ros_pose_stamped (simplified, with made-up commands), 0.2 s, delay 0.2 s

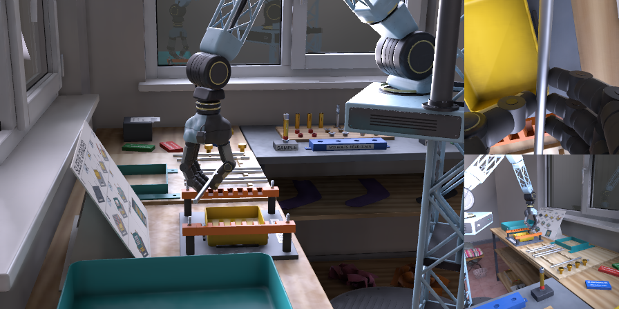R 451 485 130, 1 0 -100, 98 20 1, 6, tips 0 -16 175, 30 13 178, 0 13 178, -30 14 178. Base. Camera -197 1828 627, 38 -88 -28, -92 -40 0
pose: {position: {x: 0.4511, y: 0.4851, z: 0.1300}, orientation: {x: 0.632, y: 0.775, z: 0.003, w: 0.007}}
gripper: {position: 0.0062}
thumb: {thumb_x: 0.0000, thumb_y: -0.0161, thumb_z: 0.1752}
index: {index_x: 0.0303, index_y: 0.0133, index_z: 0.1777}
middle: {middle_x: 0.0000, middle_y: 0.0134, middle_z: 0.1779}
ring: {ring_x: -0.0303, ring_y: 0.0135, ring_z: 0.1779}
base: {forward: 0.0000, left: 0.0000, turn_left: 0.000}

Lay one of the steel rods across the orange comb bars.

pose: {position: {x: 0.4421, y: 0.5347, z: 0.1156}, orientation: {x: 0.520, y: 0.854, z: 0.001, w: -0.001}}
gripper: {position: 0.0000}
thumb: {thumb_x: 0.0000, thumb_y: 0.0007, thumb_z: 0.1677}
index: {index_x: 0.0303, index_y: 0.0035, index_z: 0.1738}
middle: {middle_x: 0.0000, middle_y: 0.0035, middle_z: 0.1740}
ring: {ring_x: -0.0303, ring_y: 0.0036, ring_z: 0.1740}
